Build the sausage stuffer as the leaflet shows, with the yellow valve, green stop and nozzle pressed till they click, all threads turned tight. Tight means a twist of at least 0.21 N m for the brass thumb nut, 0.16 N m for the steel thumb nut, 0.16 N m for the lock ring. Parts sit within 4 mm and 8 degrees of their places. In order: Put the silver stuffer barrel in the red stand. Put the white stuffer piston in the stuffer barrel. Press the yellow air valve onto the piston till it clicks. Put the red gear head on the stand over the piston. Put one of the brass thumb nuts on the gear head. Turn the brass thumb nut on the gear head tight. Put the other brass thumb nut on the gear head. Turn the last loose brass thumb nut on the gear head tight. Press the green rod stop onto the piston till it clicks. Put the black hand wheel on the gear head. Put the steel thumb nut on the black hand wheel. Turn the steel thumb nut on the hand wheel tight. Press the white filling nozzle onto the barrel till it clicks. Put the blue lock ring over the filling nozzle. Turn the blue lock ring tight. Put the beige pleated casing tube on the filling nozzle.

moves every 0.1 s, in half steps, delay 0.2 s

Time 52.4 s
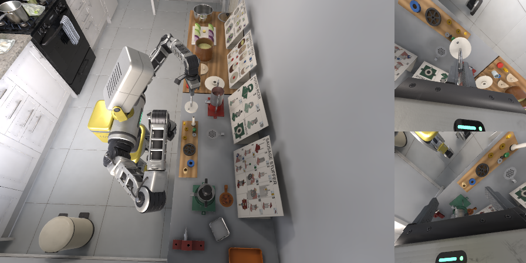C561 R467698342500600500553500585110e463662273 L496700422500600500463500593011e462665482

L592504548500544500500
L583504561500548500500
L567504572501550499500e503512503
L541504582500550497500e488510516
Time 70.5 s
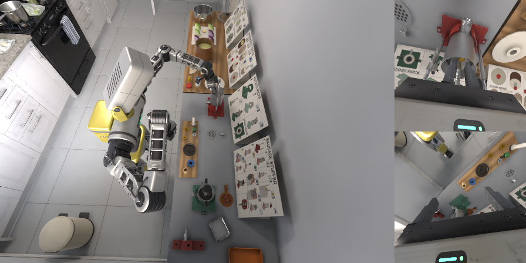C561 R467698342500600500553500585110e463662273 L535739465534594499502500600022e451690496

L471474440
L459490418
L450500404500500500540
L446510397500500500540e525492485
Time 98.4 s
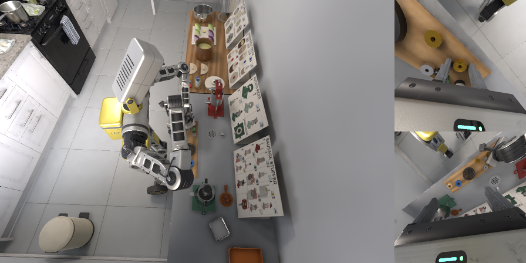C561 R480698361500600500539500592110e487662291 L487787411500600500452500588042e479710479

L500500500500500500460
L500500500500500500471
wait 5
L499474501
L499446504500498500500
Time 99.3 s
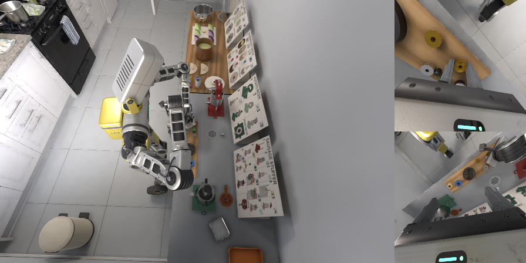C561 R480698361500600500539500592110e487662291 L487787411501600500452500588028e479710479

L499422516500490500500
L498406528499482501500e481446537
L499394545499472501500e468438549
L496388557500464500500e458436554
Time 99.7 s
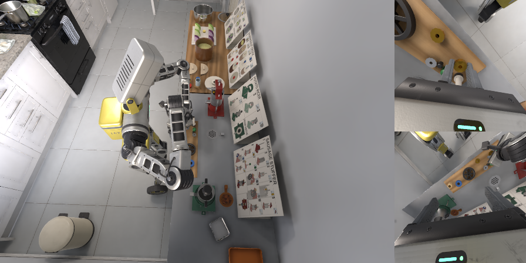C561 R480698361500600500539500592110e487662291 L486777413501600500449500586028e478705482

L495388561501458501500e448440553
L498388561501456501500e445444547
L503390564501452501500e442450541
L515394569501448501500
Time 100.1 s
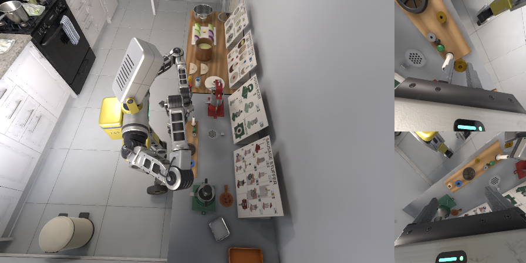C561 R480698361500600500539500592110e487662291 L486753424501600500429501570028e469692494

L532406577501446501500
L549420582500446500500
L569438584500446500500
L583458584501446501500
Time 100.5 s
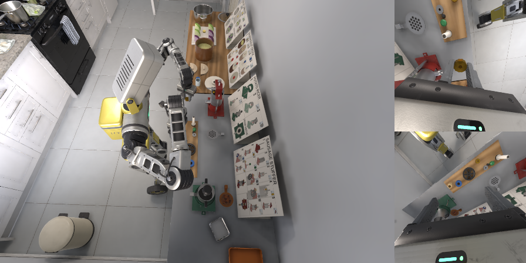C561 R480698361500600500539500592110e487662291 L489730439500600500408500539028e456683502

L594476581503446500500
L601490579501448499500e521492487
L606498577501452499500e535492478
L606500575501456499500e544494470
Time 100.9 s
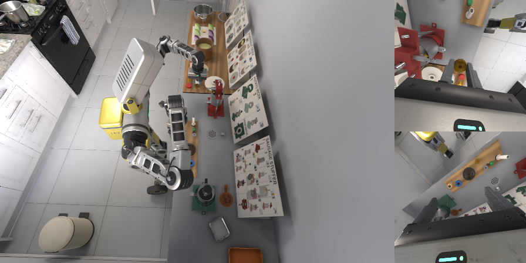C561 R480698361500600500539500592110e487662291 L509720459499600500400499494028e455681503

L601504573504460498500e551494463
L595504568504466498500e551494457
L578510557501474499500
L559516542501482499500
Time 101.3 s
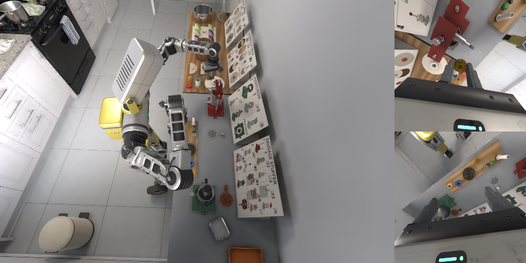C561 R480698361500600500539500592110e487662291 L528720473499600500406499466028e463680497

L536528526503490497500
L517536511
L506526503
L501510501500500500500
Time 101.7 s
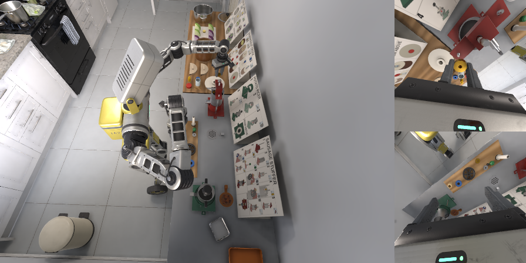C561 R480698361500600500539500592110e487662291 L541723482499600500412500452028e471681490

L500502500
hold
hold
hold
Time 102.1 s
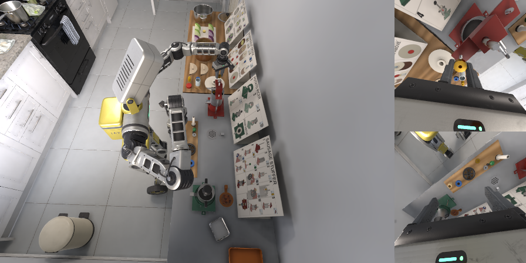C561 R480698361500600500539500592110e487662291 L542726483500600501412500452028e471682490

L501502499
L500506497
L500510497
L500512500
L501512499
L500510497499500501500
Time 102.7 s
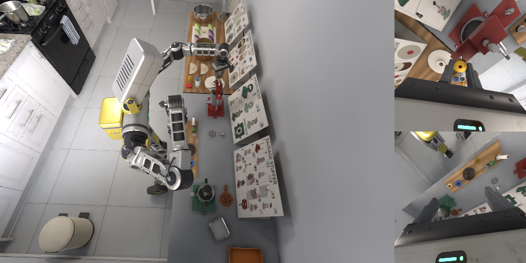C561 R480698361500600500539500592110e487662291 L542727482500600501412500452028e471683491

L500510497
L500510500
L500512500
L500512500
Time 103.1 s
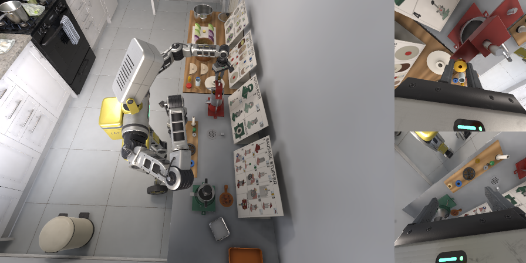C561 R480698361500600500539500592110e487662291 L542730482499600500412499452028e471684491

L500510500
L500512500
L500512500
L500510500
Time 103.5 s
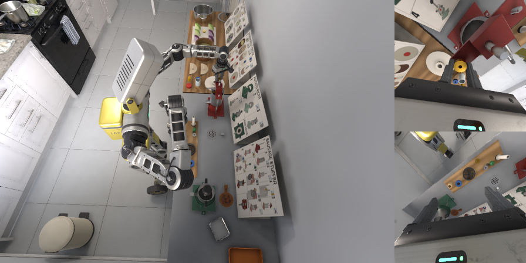C561 R480698361500600500539500592110e487662291 L542733482499600500412499452028e471685491

L499506499
L499504499
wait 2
L499504499500530500500
L499504499500560500500
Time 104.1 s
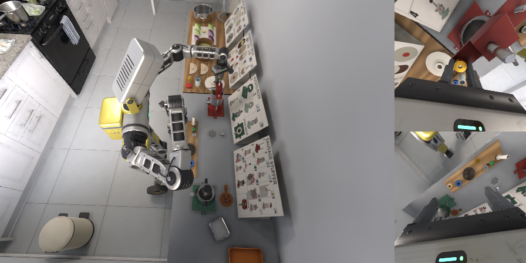C561 R480698361500600500539500592110e487662291 L542734482499600501412500452028e471686491

L499504499500586500500e499496501
L500504497500604500500
L500504497500612500500
L500504497500614500500
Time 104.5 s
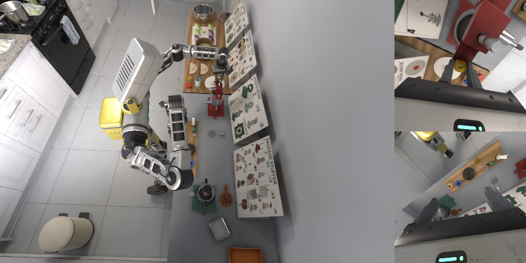C561 R480698361500600500539500592110e487662291 L542734482500600501400500499028e471686491

L499504499500614500500
L499504499500614500500e501498501
L499504499500614500500
L499504499500614500500
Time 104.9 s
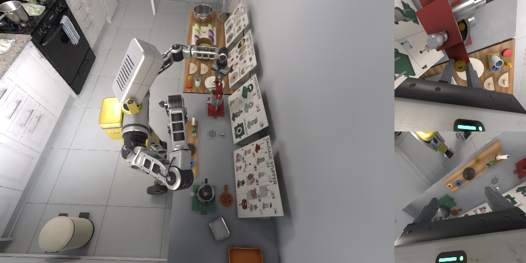C561 R480698361500600500539500592110e487662291 L542734482500600501425500566028e471687491

L497504497500614500500
L497504497500614500500e497502503
L497504497501614501500
L499504499501612501500
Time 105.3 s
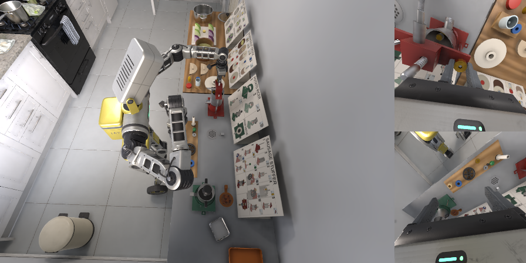C561 R480698361500600500539500592110e487662291 L542734482501600500511500599028e470687492

L499504499501612501500e501500499
L497504500501614501500
L497504500501614501500
L497504500501614501500
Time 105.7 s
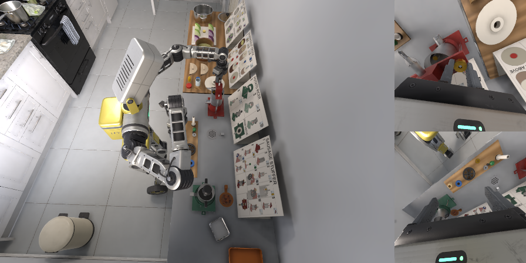C561 R480698361500600500539500592110e487662291 L542734482501600499581500558028e471687492

L497504500500614500500e500498500
L497504500500614500500
L497504500500614500500
L497504500500614500500
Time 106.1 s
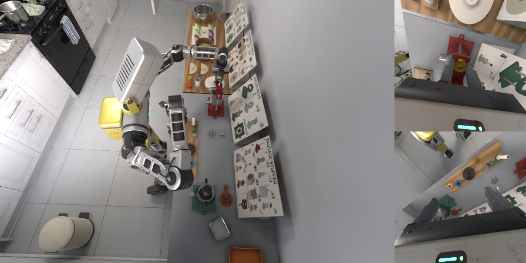C561 R480698361500600500539500592110e487662291 L542734482500600499599500488028e471687492

L499504499501612499500e499498501
L500504500500610500500
L500504500500596500500
L500504500500574500500
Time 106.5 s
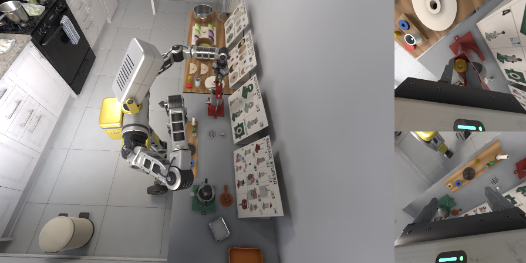C561 R480698361500600500539500592110e487662291 L542734482500600500557500418028e471687491

L499504499500542500500
hold
hold
L499502499500500500510
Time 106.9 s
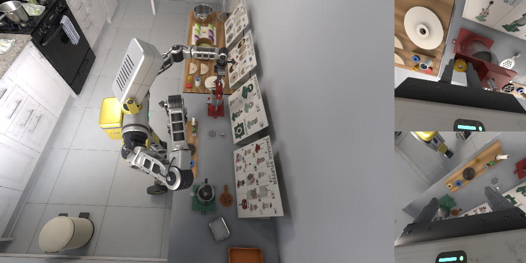C561 R480698361500600500539500592110e487662291 L542734482500600500506500400028e471688491

L499502499500496500508
L500500500500472500500
L501498501499444501500
L501498499499416501500e503494497
